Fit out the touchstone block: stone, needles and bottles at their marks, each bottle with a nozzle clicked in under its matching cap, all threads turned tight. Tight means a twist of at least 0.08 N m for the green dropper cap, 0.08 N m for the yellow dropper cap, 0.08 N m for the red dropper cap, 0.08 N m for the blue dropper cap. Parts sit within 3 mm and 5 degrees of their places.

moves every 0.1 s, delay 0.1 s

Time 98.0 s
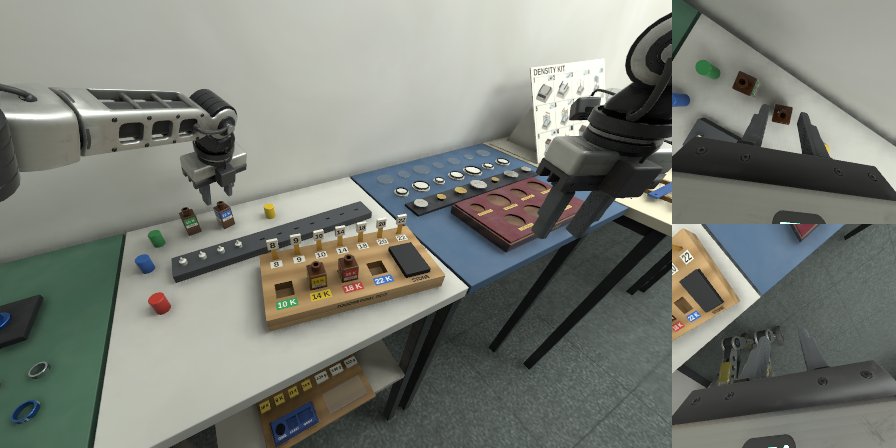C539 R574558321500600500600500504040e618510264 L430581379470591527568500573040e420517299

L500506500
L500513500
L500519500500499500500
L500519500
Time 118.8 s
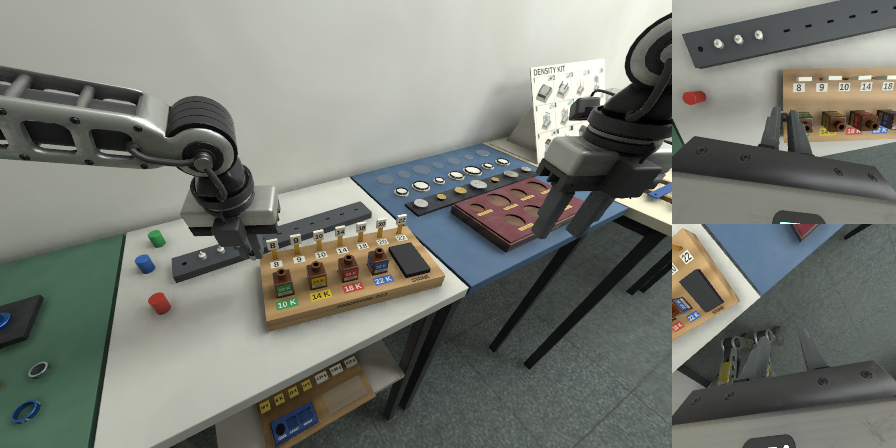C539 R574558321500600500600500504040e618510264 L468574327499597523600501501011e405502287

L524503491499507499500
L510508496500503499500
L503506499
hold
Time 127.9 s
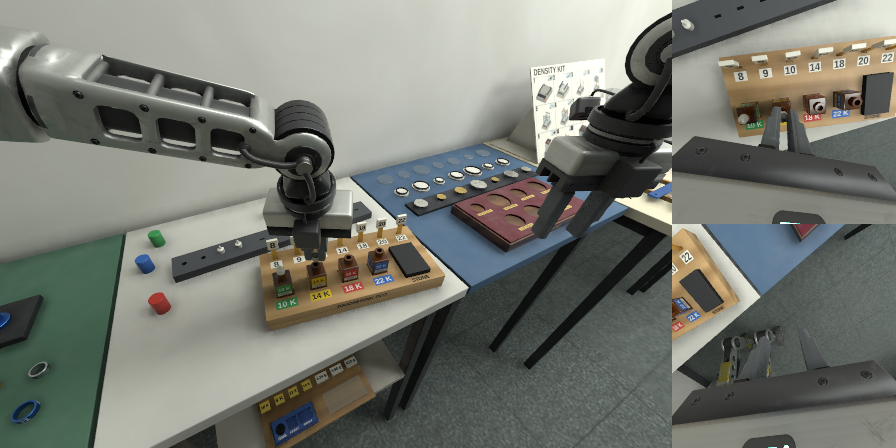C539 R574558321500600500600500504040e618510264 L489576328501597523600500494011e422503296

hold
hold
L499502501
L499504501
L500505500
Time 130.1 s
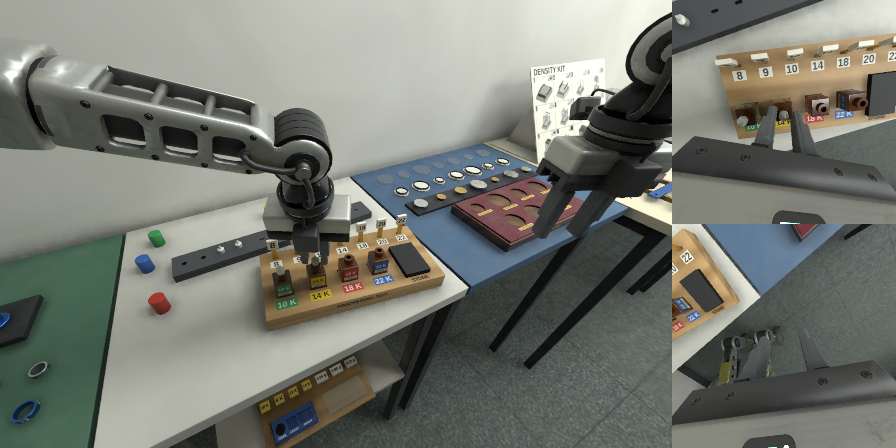C539 R574558321500600500600500504040e618510264 L489578328501599516600500494021e423506297

L501496498486500501500
L501498499492500501500
hold
L500499500500500500500
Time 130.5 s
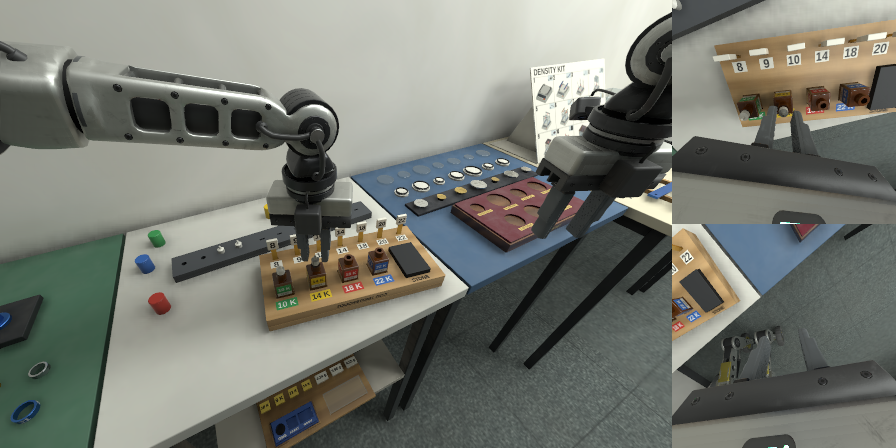C539 R574558321500600500600500504040e618510264 L489577328500600500600500494021e425508298

hold
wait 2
L499500500
L499501500500500500479
hold
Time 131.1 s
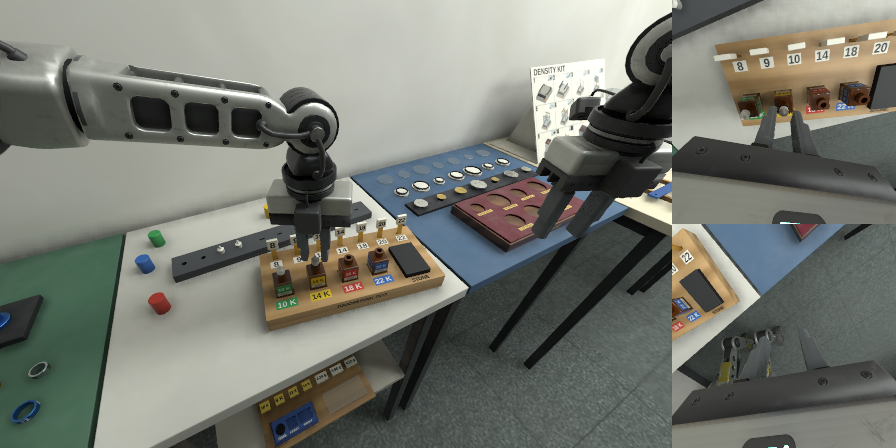C539 R574558321500600500600500504040e618510264 L489576328500600500600500494016e425508298

hold
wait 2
L499504500
L499507500
L499511499
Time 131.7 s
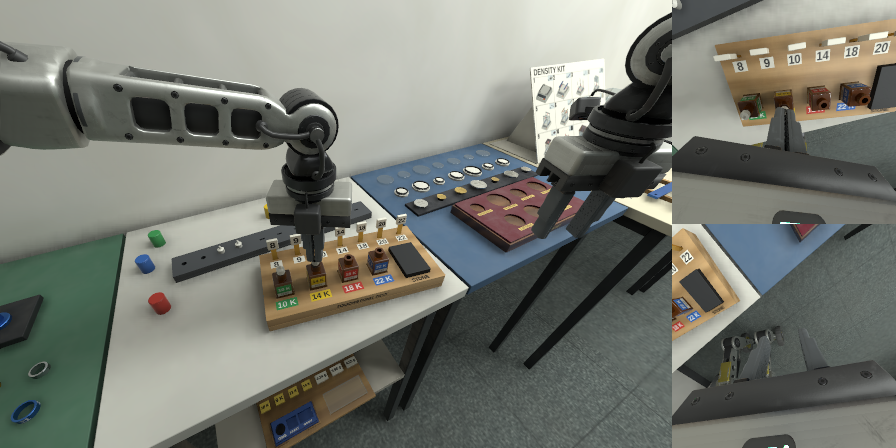C539 R574558321500600500600500504040e618510264 L489577328500600501600500494003e424508298

L499515499
L498518499
L498521498
hold
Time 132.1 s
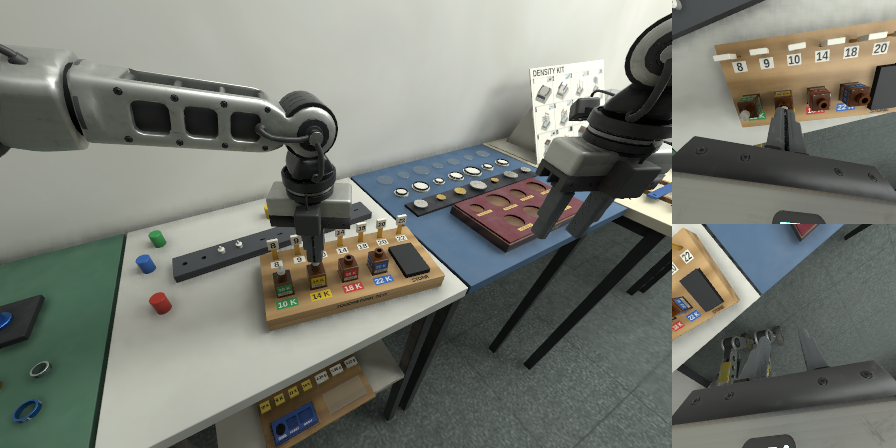C539 R574558322500600500600500504040e618510265 L489577328500600502600500494002e424508299

L498518498
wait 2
L498512499
L499507499
L499502499e502498500
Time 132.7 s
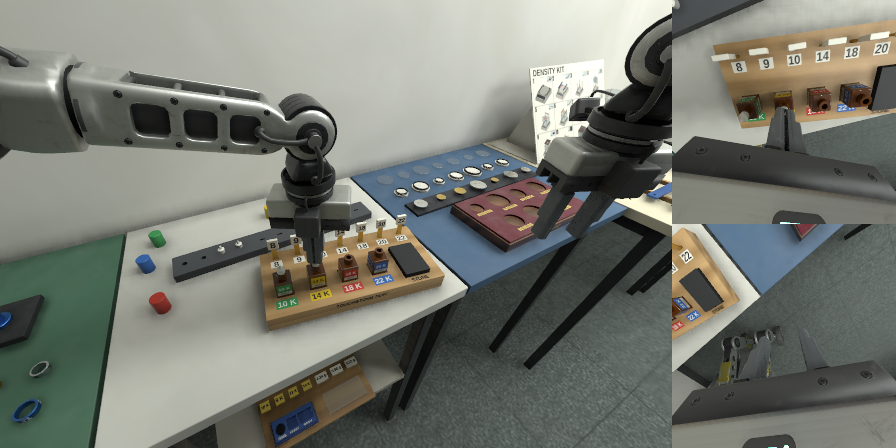C539 R574558321500600500600500504040e618510265 L489578328500600501600500494003e424508299

L500497499e502495499
hold
L500498500
L500501500
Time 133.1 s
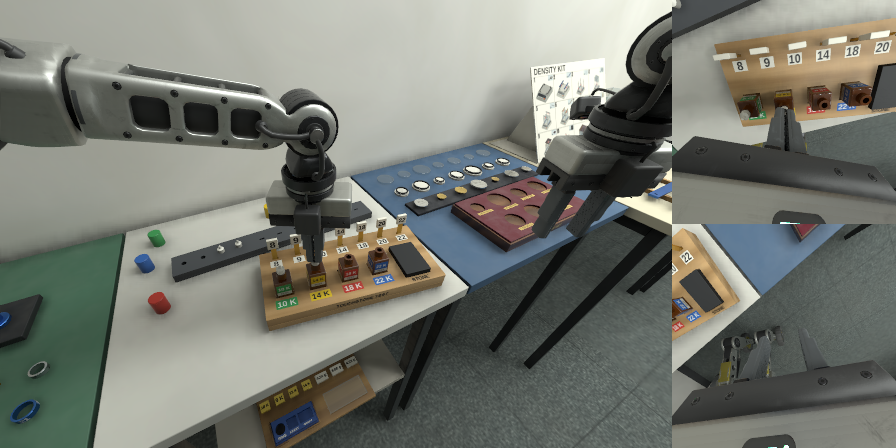C539 R574558321500600500600500504040e618509264 L489577328500600500600500494003e425507298

L500503500
L500503500
L500501500500500500519
hold
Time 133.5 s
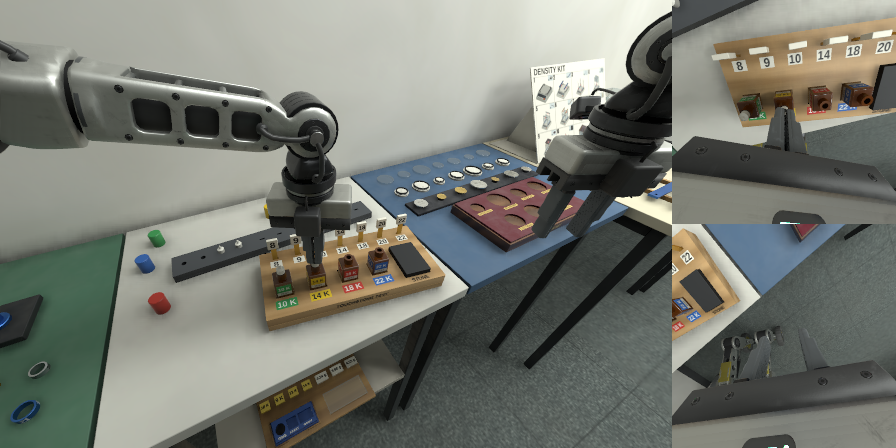C539 R574558321500600500600500504040e618509264 L489577327500600500600500494003e425507298

hold
hold
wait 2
L499491501
L496482502500499500500
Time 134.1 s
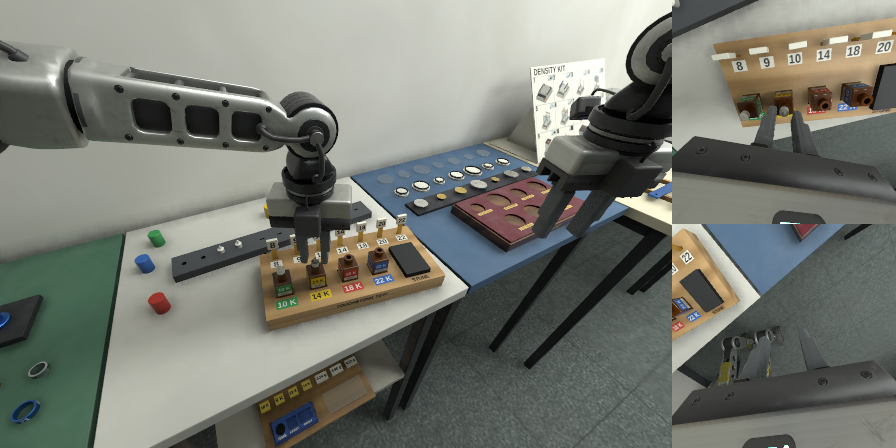C539 R574558321500600500600500504040e618509264 L489577327500600500600500494022e425507298

L487479506502496500500
L476483511503493500500
L463493517504490501500
L454503521506487502500
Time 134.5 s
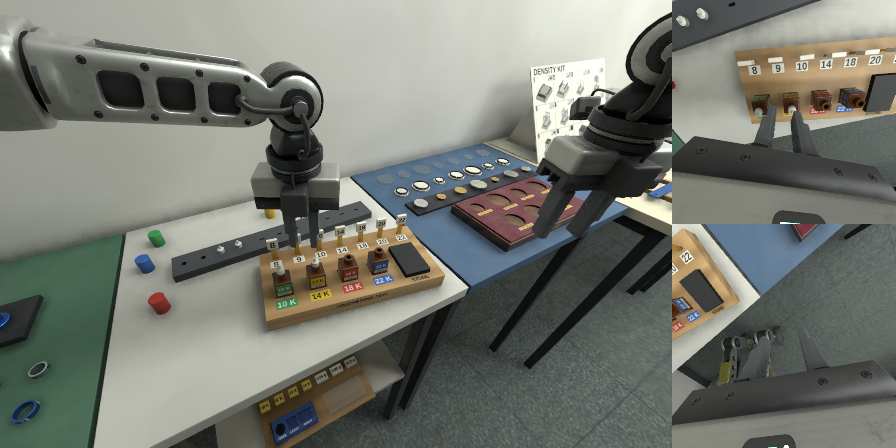C539 R574558321500600500600500504040e618510264 L481569331500600504600500502022e417504295

L451507523506485501500
L450508523506485501500
L450509523506486502500
L451509522506486502500e480503489
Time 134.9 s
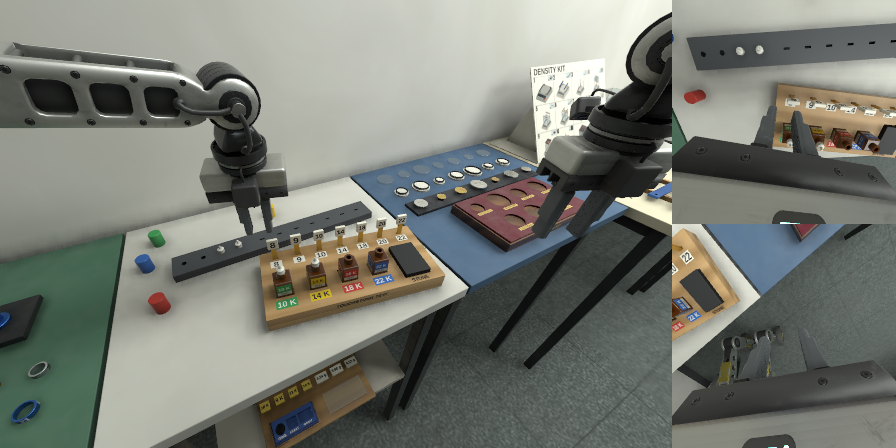C539 R574558321500600500600500504040e618510264 L459572341496599512597501524022e405506289

L455512521506487501500e483503490
L462517518505489501500e487508494
L473524512504492501500
L483528507503495501500
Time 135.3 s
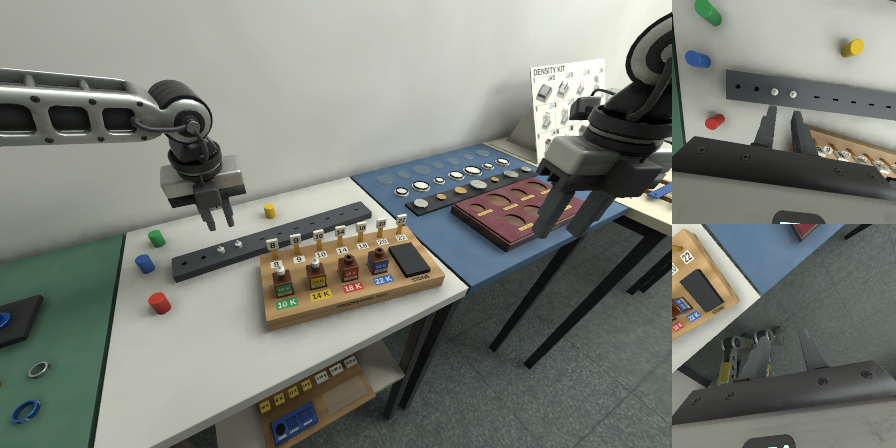C539 R574558321500600500600500504040e618510264 L441579350491598519591500541022e399509287

L492526504
L497521502
L500511500500499500500
L501503500
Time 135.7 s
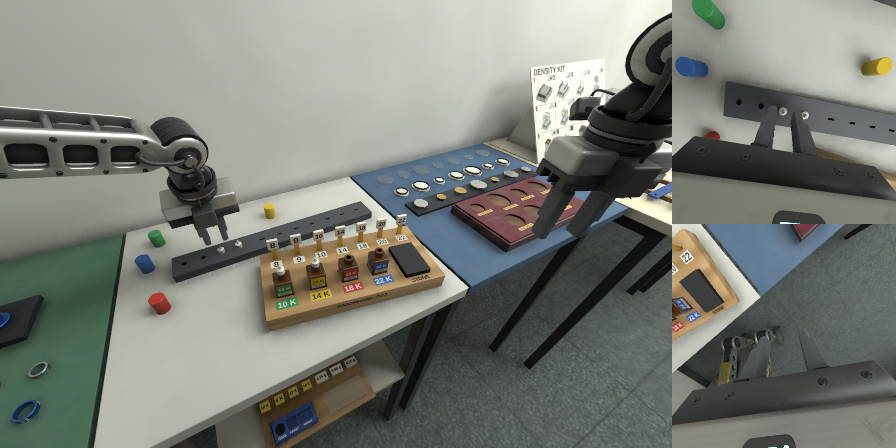C539 R574558321500600500600500504040e618510264 L437589351490597520590500544022e399513288

hold
hold
hold
L500506500
L500512500
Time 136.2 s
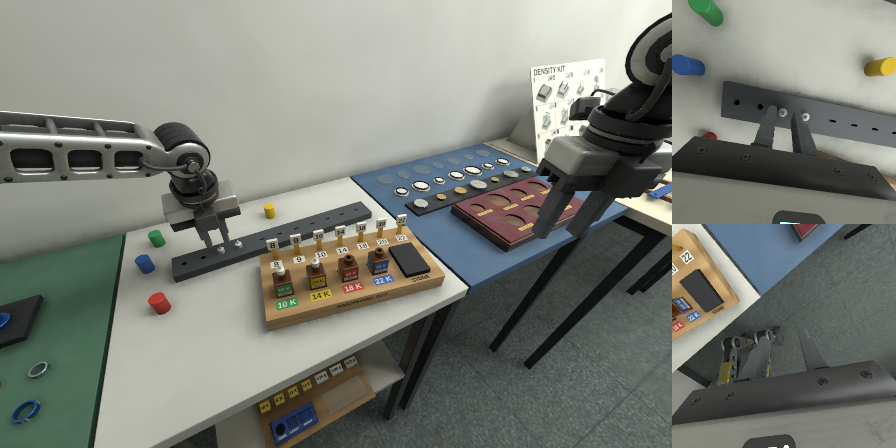C539 R574558321500600500600500504040e618510264 L438590351490597520589500545022e399514288

L499514500
L500512500
L500507500
hold
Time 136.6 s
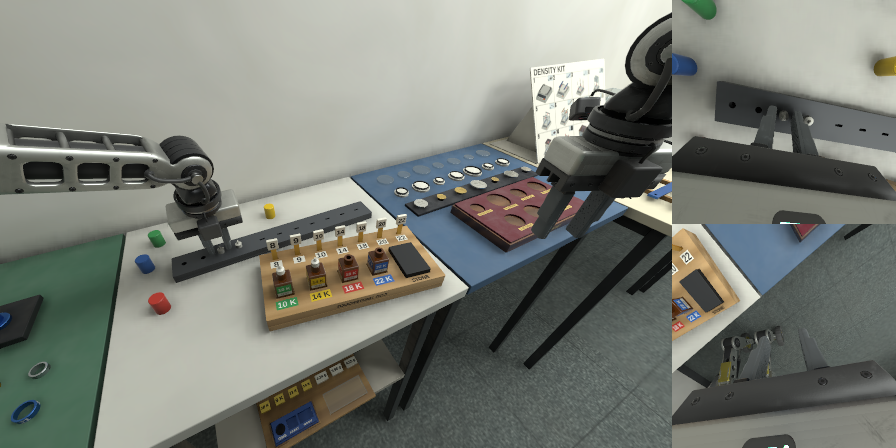C539 R574558321500600500600500504040e618510264 L438595351490597520589500545022e399516289

L500500500
L500500500500500500479
hold
hold
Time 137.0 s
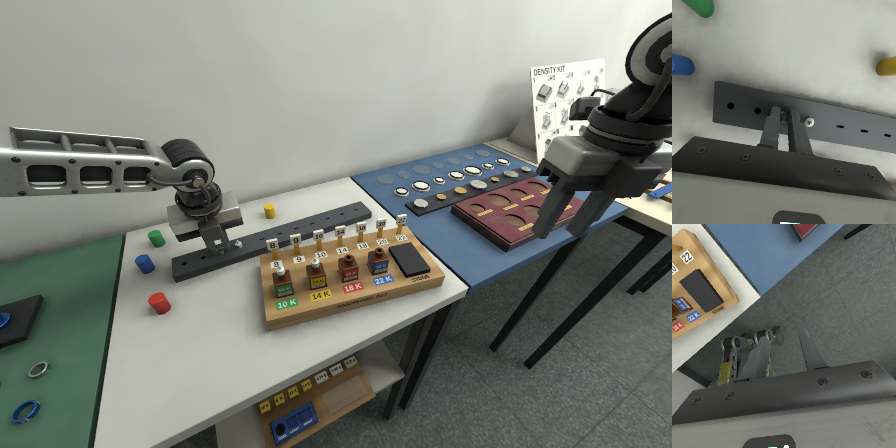C539 R574558321500600500600500504040e618510264 L437595351490597520589500545012e399516289

hold
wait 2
L500489500
L501477500
L504467499500501500500
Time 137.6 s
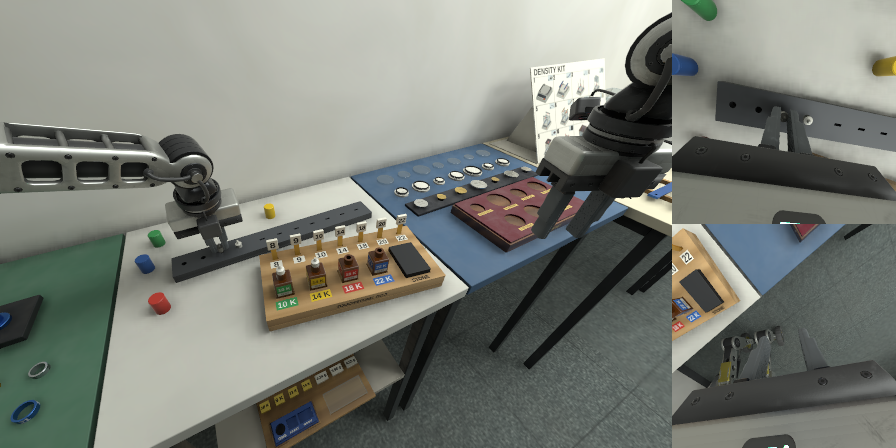C539 R574558321500600500600500504040e618510264 L438590351490597520589500545011e399514288

L508463497500502500500
L516466495500504500500e506482499
L526473493499506500500e511483502
L538484490500509500500
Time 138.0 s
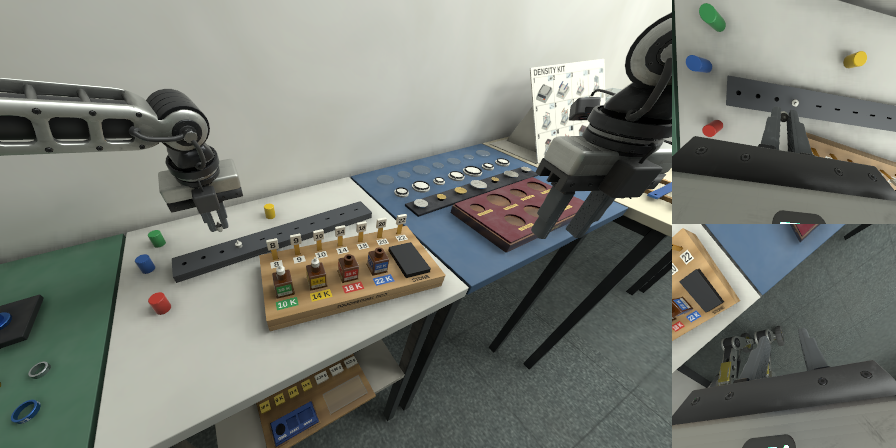C539 R574558321500600500600500504040e618510264 L445576349491597521592500539011e401507287

L546493487500511500500
L550497485500511500500
L552499485500511500500
L553500485500512500500
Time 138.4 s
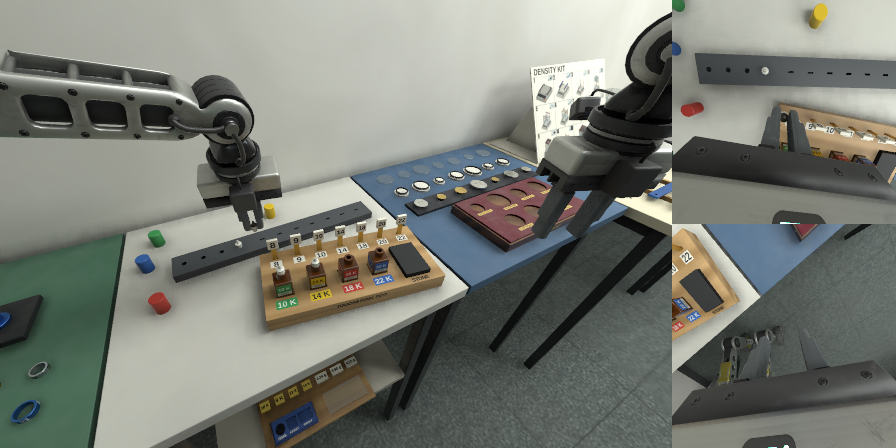C539 R574558321500600500600500504040e618510264 L466574343494597522597500523011e411504292

L553500485500512499500
L553500485500512499500e533495510
L552500486500512500500
L549500487500512500500
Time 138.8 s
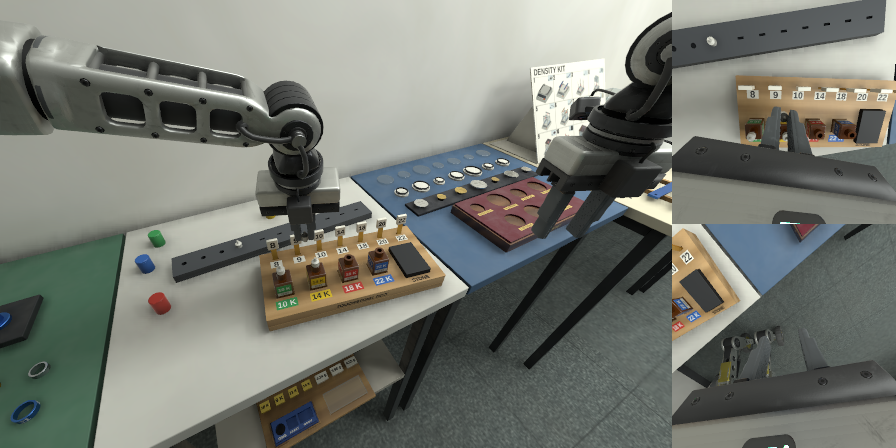C539 R574558321500600500600500504040e618510264 L490573337499597523600500505011e426503297

L544502487500511499500
L528506492500507499500
L513509496
L504507499
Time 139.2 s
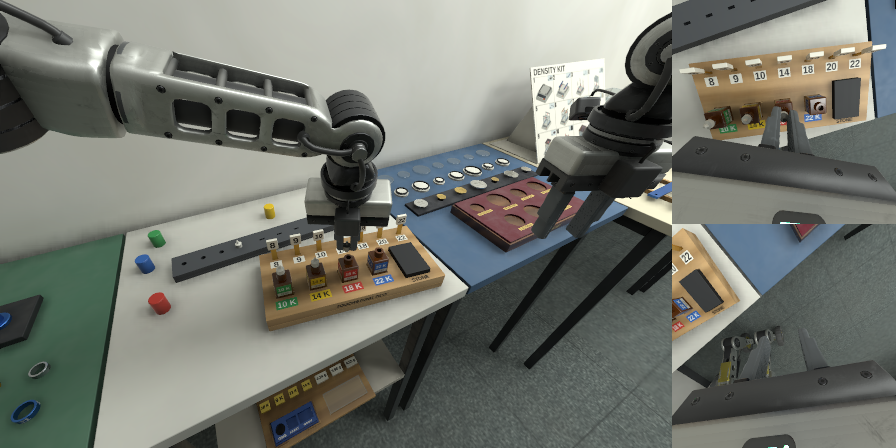C539 R574558321500600500600500504040e618510264 L503576333502597523600500494011e435505299

L501502500500500500500
hold
L499500500
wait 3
L500502500
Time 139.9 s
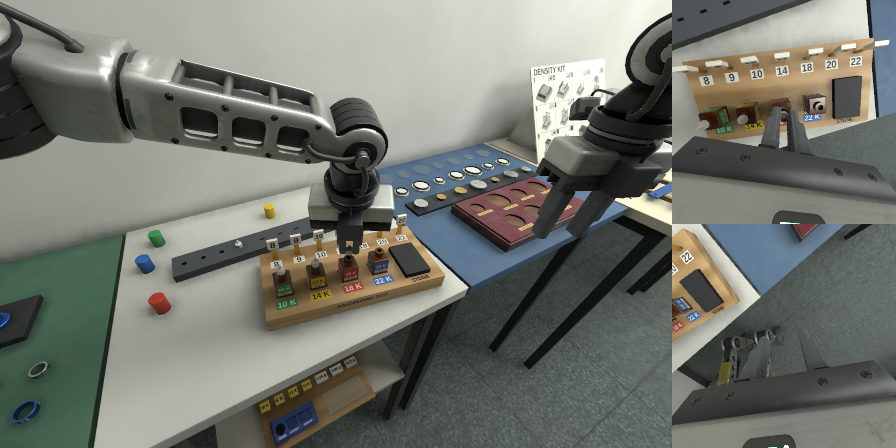C539 R574558321500600500600500504040e618510264 L503577333502597523600500494011e435505299

L500503500
L500505500
L500505500
L500505500
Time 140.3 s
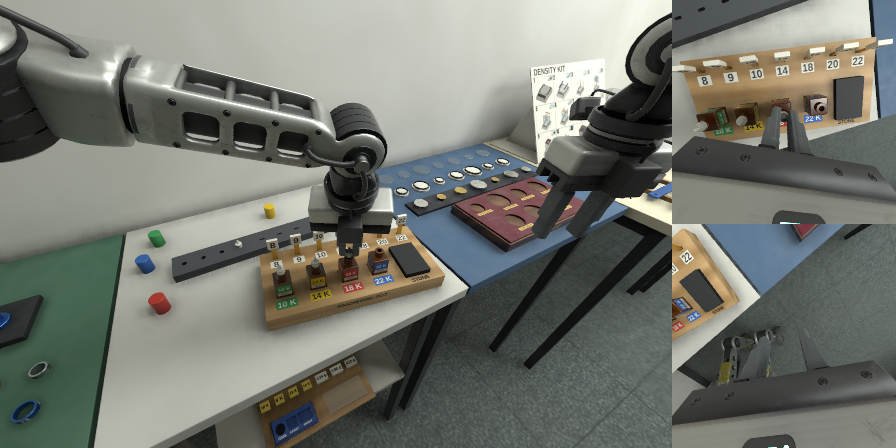C539 R574558321500600500600500504040e618510264 L503578333502597523600500494011e436506300

L500507500
L499509500
L499510500
L499510500
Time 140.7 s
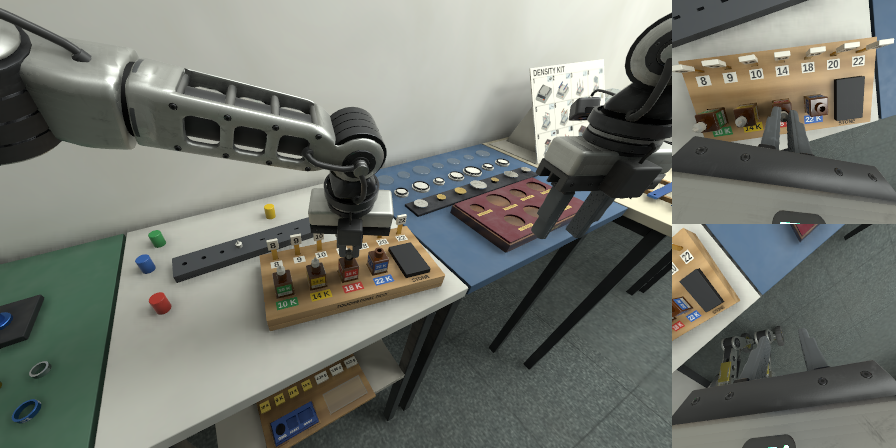C539 R574558321500600500600500504040e618510265 L503579333502597523600499494011e436506300

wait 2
L499505500
L499501500499500500510
L499500499
hold
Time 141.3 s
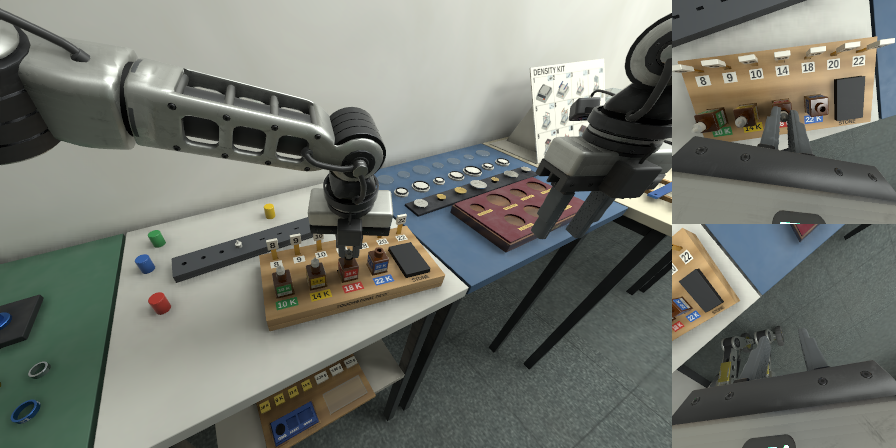C539 R574558321500600500600500504040e618510264 L503579333502597523600499494021e435506299

hold
L501499500499500501500
L500498500494500501500
L500496500488500501500
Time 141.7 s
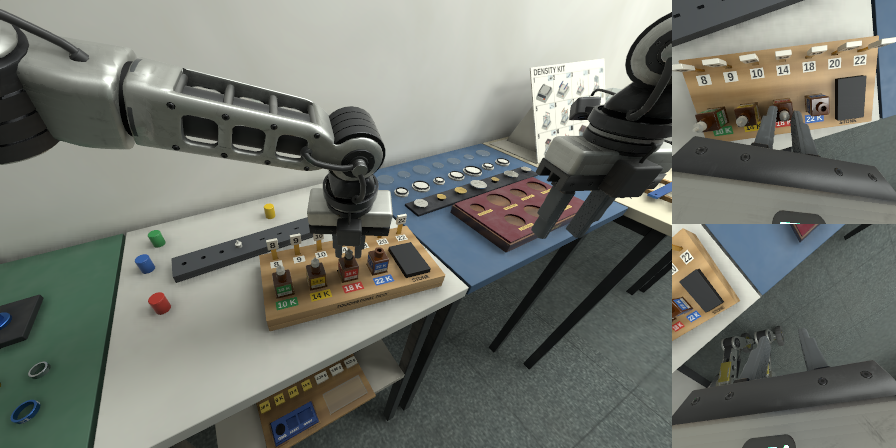C539 R574558321500600500600500504040e618510264 L503578332501598521600500494021e436507300

L500495499485500501500
L501496498486500501500
L501498499492500501500
L500499500497500500500
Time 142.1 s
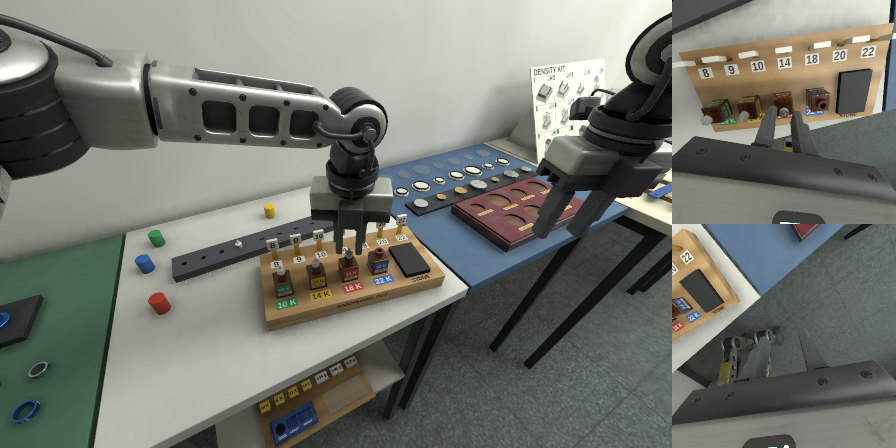C539 R574558321500600500600500504040e618510264 L503577332500600501600500494021e439510301

hold
hold
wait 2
L500500500500500500479
hold
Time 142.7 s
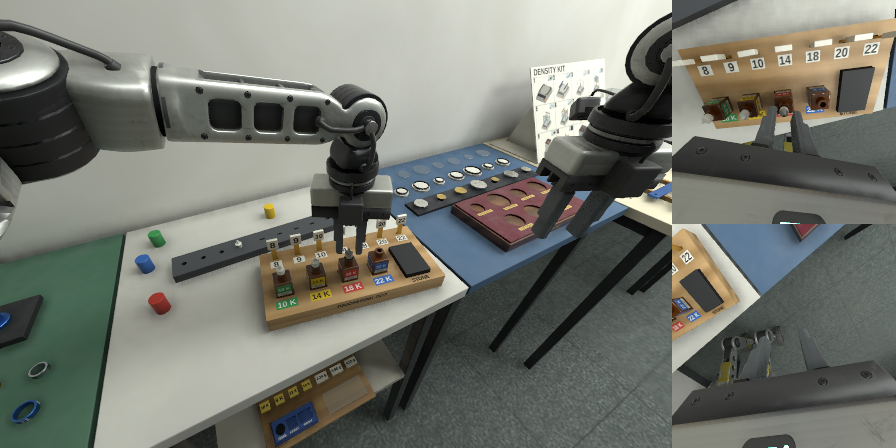C539 R574558321500600500600500504040e618510264 L503576332500600500600500494021e439510301

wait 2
L500501500
L500504500
L500508499
L499512499
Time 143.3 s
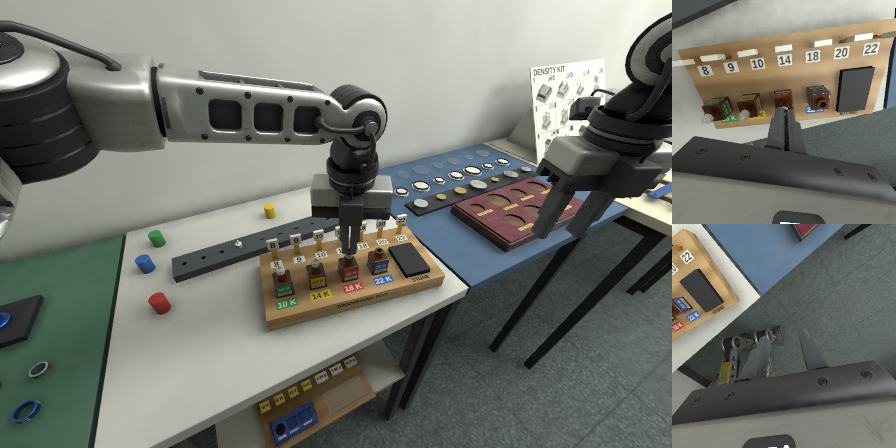C539 R574558321500600500600500504040e618510265 L503577332500600500600500494002e439510301

L499515499
L499519498
L498521498
hold
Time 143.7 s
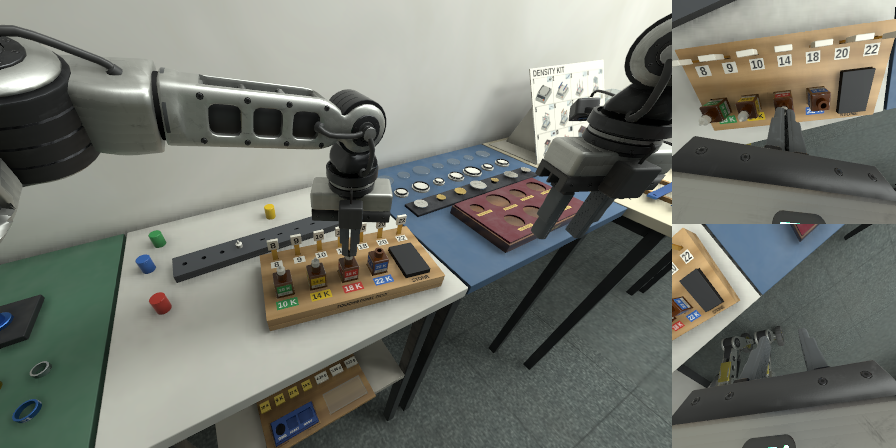C539 R574558322500600500600500504040e618510265 L503578332501600501600499494002e438511302

hold
L499513499
L499507499
L500502499
L500497499
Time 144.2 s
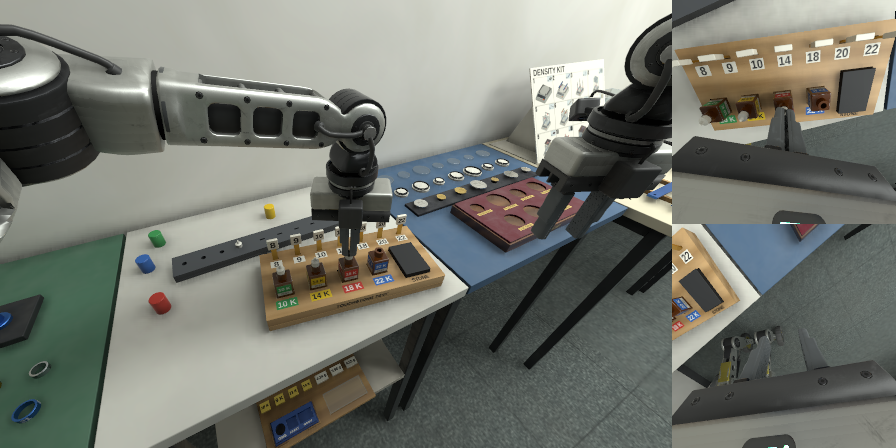C539 R574558321500600500600500504040e618510264 L503577332500600500600500494002e439511301

hold
L500498500
L500501500
L500503500
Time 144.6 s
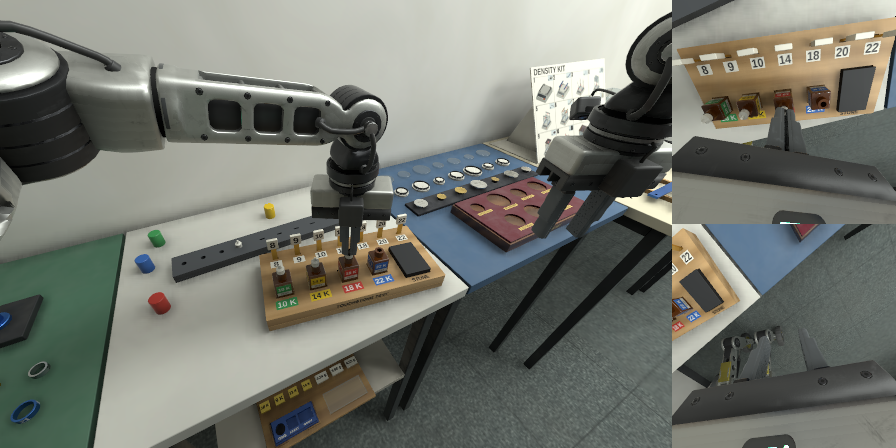C539 R574558321500600500600500504040e618509264 L503577332500600500600500494002e439510301

hold
L500501500500500500519
hold
hold
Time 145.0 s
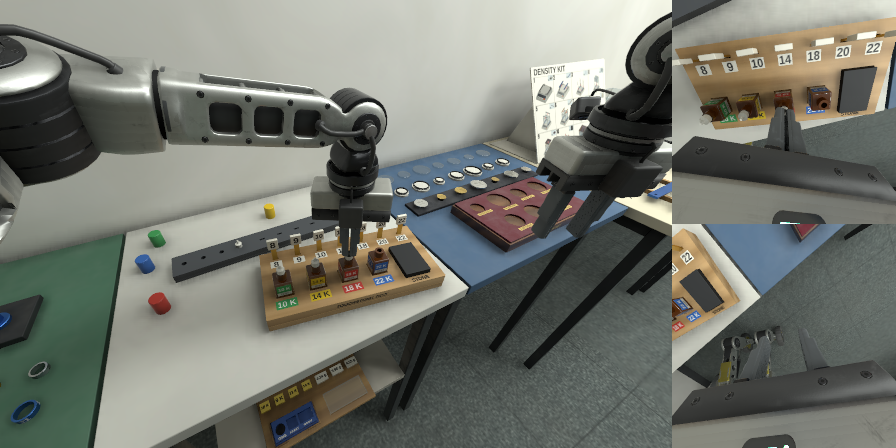C539 R574558321500600500600500504040e618510264 L503577332500600500600500494019e439511301

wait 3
L500499501
L500498501501500500479
hold
L500500500500500500500
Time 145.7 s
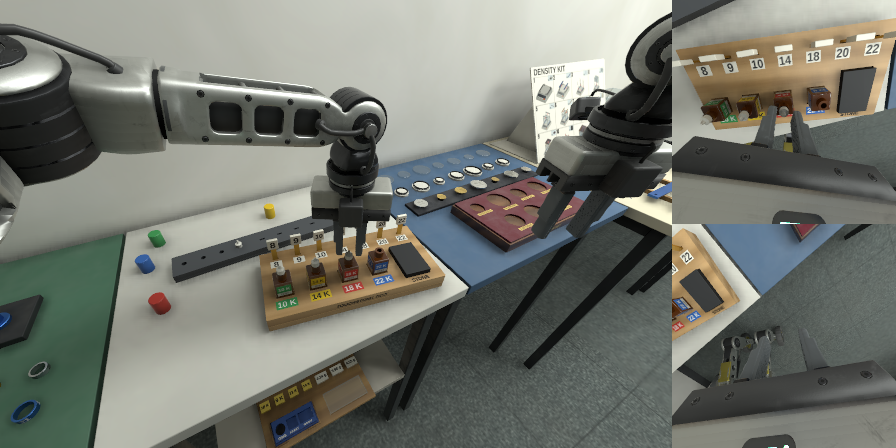C539 R574558321500600500600500504040e618510264 L503577332500600500600500494003e439510301

hold
hold
L499506500
L499509500
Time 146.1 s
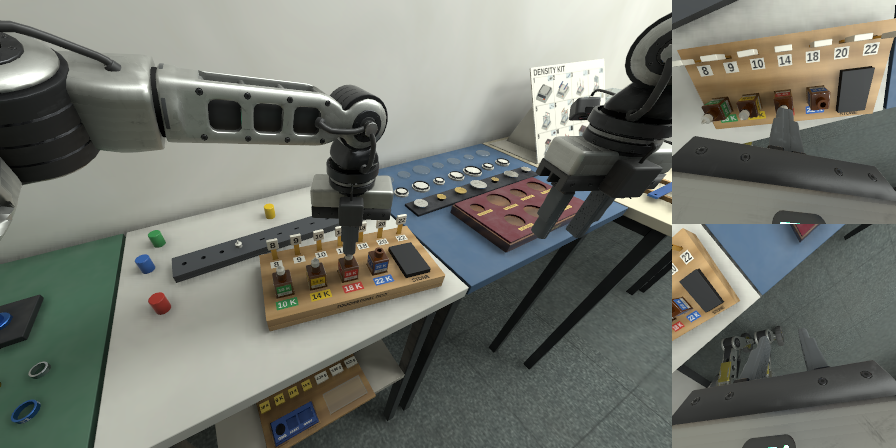C539 R574558321500600500600500504040e618510264 L503577332500600500600500494000e439510301

L499513499
L498517499
L498520498
L498523498
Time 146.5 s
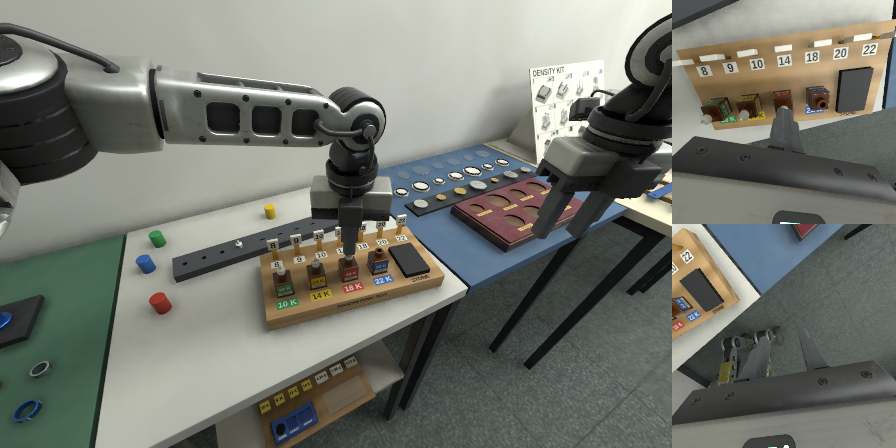C539 R574558322500600500600500504040e618510265 L503577332501600502600499494000e438511302

hold
hold
L498516498
L499510499
L500503499
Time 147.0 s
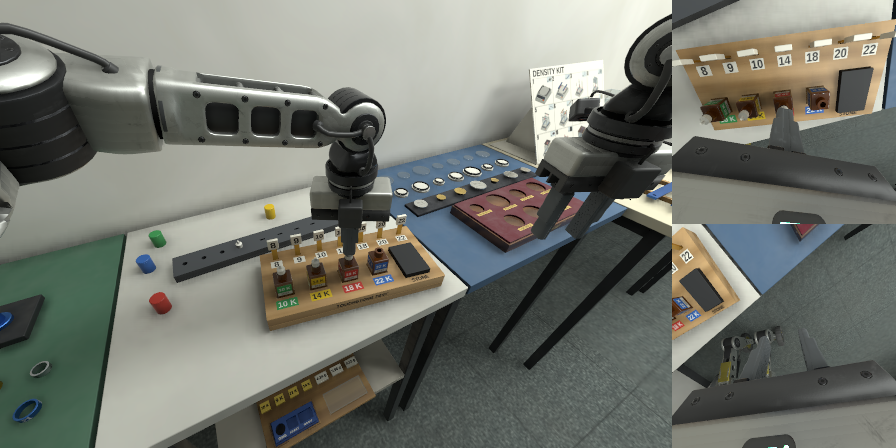C539 R574558321500600500600500504040e618510265 L503577332501600501600499494000e438510301

L500497499
L500496500
hold
L500501500
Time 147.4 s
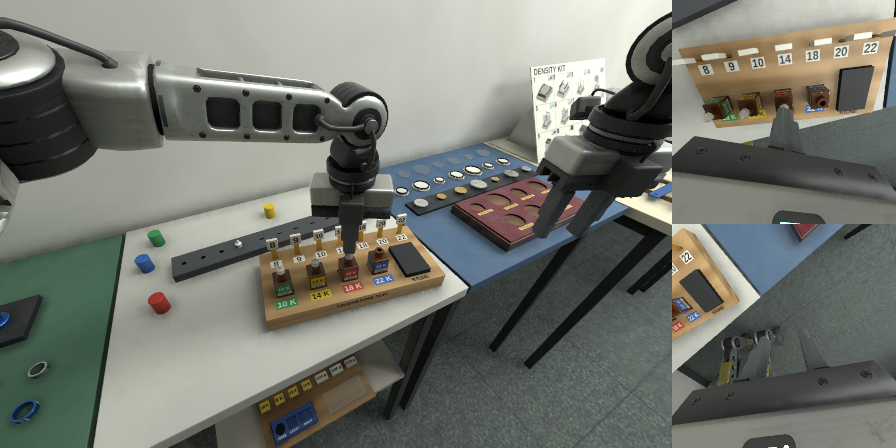C539 R574558321500600500600500504040e618509264 L503576332500600500600500494000e439510301

L500504500
hold
L500501500500500500521
hold
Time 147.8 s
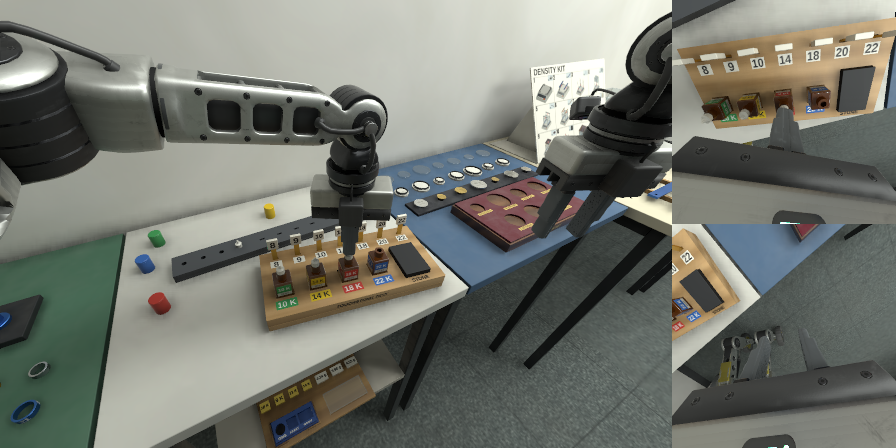C539 R574558321500600500600500504040e618509264 L503577332500600500600500494000e439510301

hold
hold
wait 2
L500501501
L500501502500500500479
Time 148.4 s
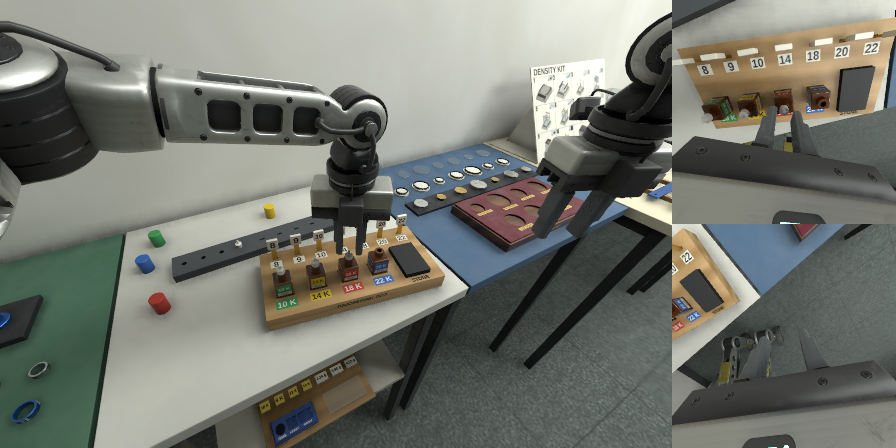C539 R574558321500600500600500504040e618510264 L503577332500600500600500494021e439510301

hold
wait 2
L500502500
L500505499
L499509499
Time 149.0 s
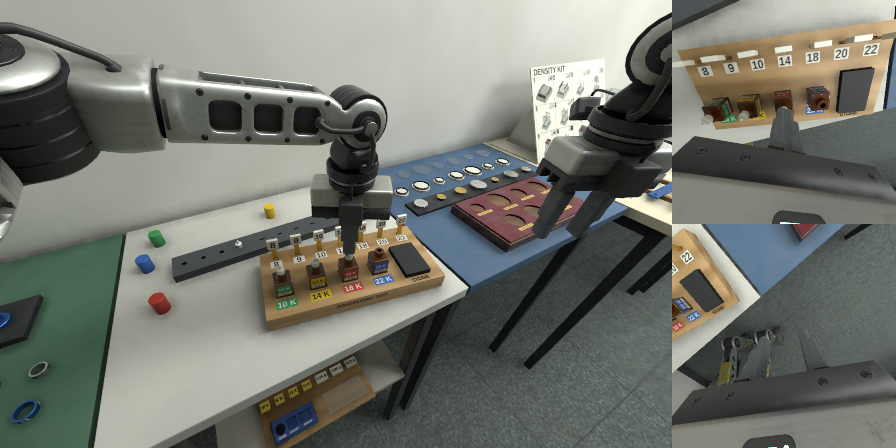C539 R574558321500600500600500504040e618510264 L503577332500600500600500494000e439511301

L499513498
L499517498
L498521498
L498524497
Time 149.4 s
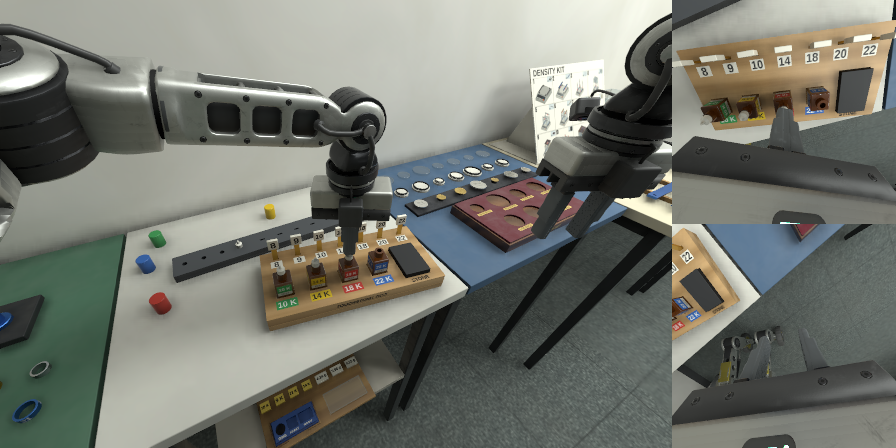C539 R574558322500600500600500504040e618510265 L503577333501600502600499494000e438511302

L498525497
hold
hold
L498517498
L499510498
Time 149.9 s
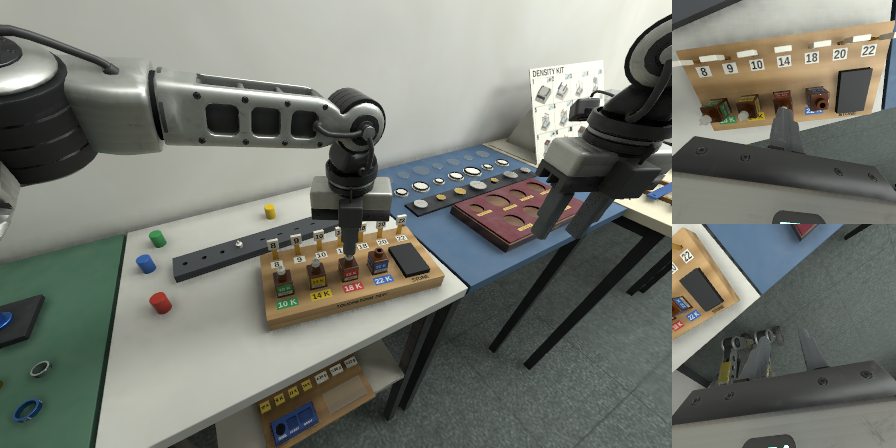C539 R574558322500600500600500504040e618510265 L503577333501600502600499494000e438511302

L500503499
L500498499
L500497499
hold
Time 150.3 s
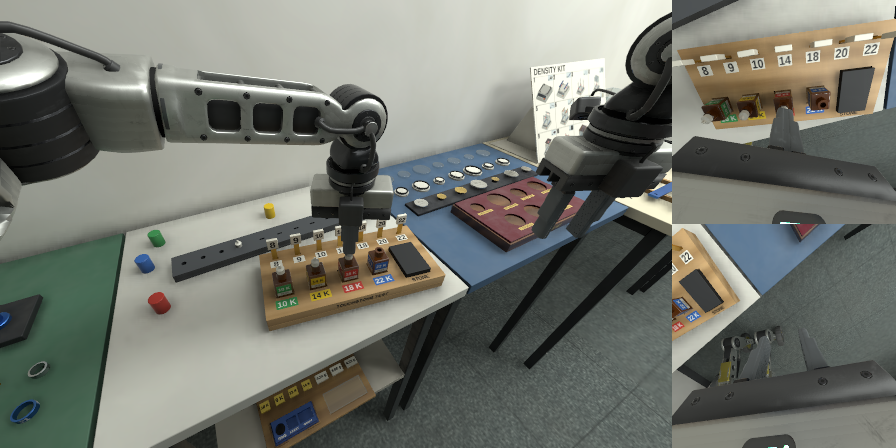C539 R574558321500600500600500504040e618509264 L503576332500600500600500494000e439510301

L500501500
L500503501
hold
L500501500500500500521
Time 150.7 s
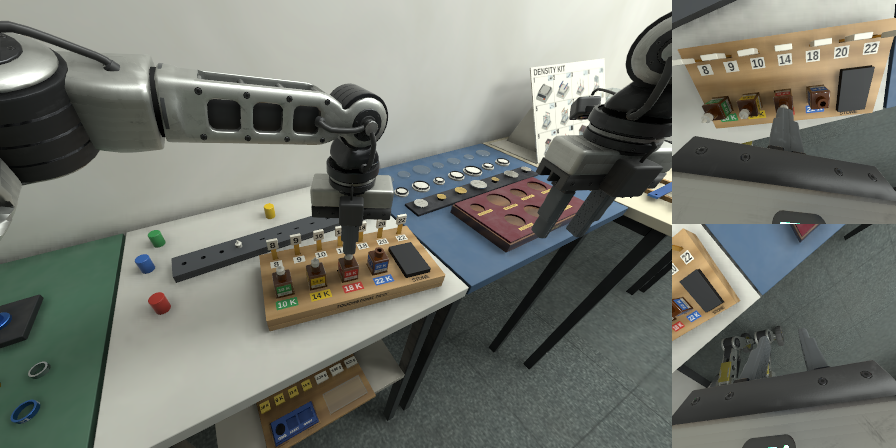C539 R574558321500600500600500504040e618509264 L503577332500600500600500494000e439511301

hold
hold
hold
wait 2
L499493501
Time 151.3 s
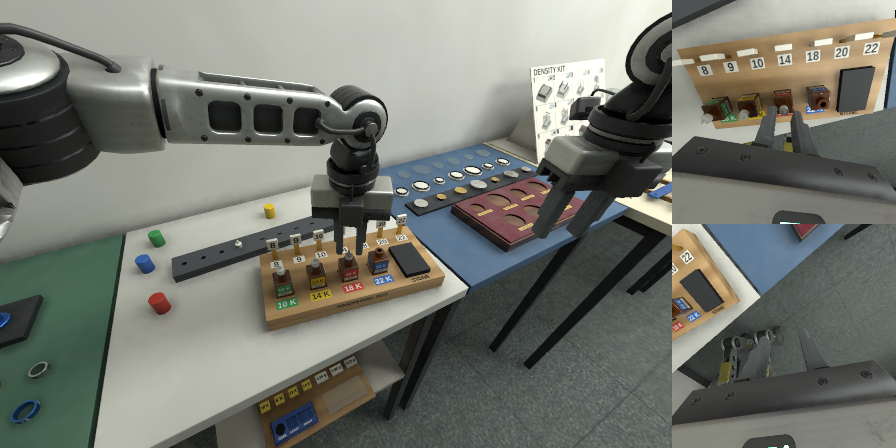C539 R574558321500600500600500504040e618510264 L503577332500600500600500494021e439511301

L495486502501499500500
L484486506502496500500
L472491511503493501500e480490495
L462498516504490501500e474492494
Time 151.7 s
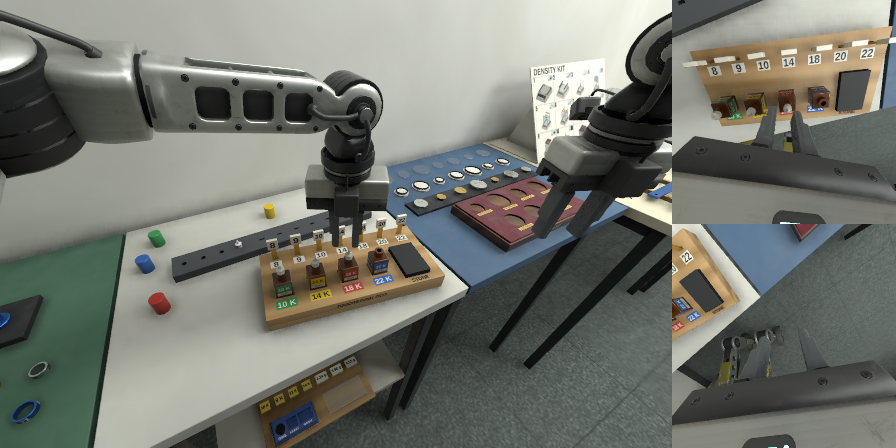C539 R574558321500600500600500504040e618510264 L498572334500600502600500498021e433507300

L456502518505488501500
L454504519505488501500
L454504519505488501500
L454504519505488501500
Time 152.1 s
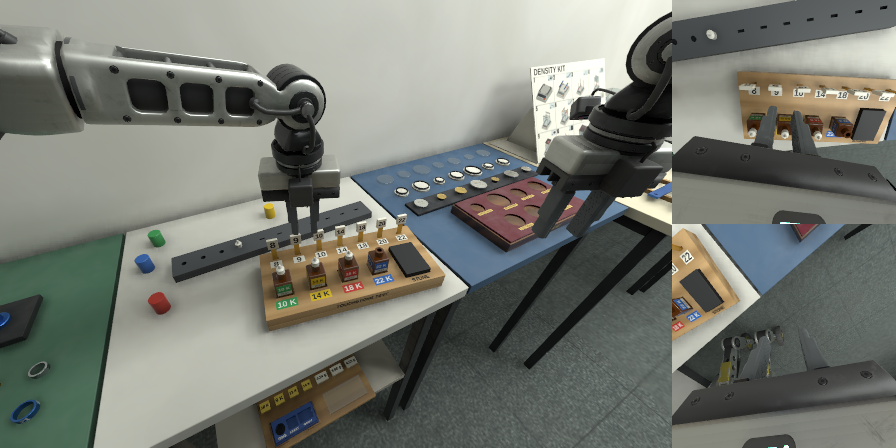C539 R574558321500600500600500504040e618509264 L479572342497600509599501516021e420506296

L454504519505488502500
L454504519505488502500
L455506519505489501500
L462511516505490501500
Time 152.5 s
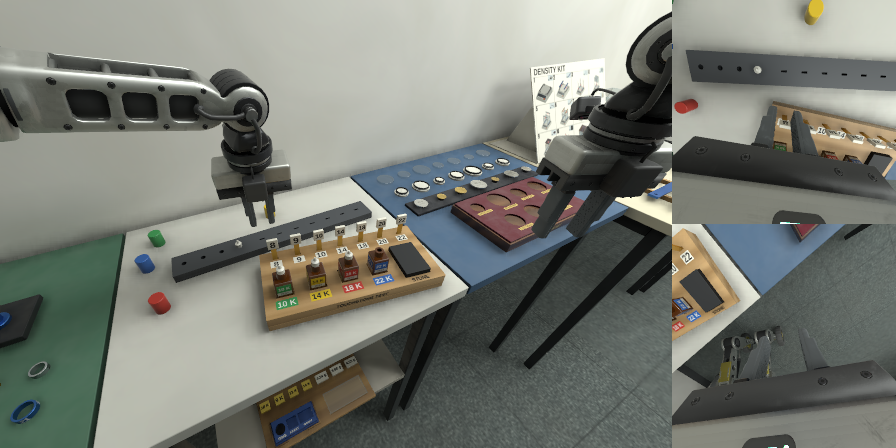C539 R574558321500600500600500504040e618509264 L458574350493598516594501534021e409507292

L470517512504492501500
L479523508502495501500
L487526505501497501500e497510501
L494523503501498500500e500507502
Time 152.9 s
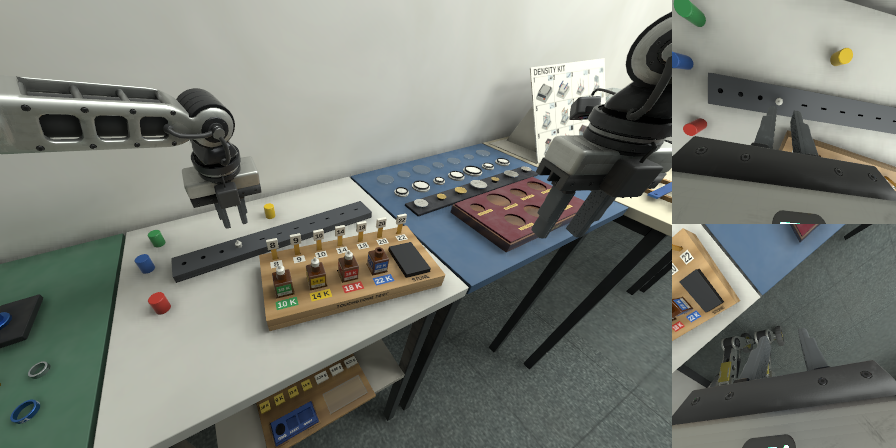C539 R574558321500600500600500504040e618509264 L446583355490598520590500543021e406512292

L499518501
L500510500
hold
hold
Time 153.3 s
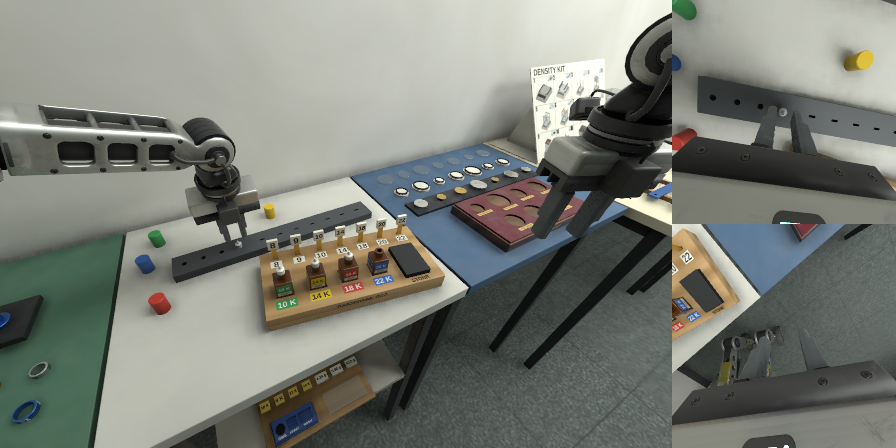C539 R574558321500600500600500504040e618510264 L446589355490597520590500545021e406514292

hold
hold
L500506500
L500513500
L500515500
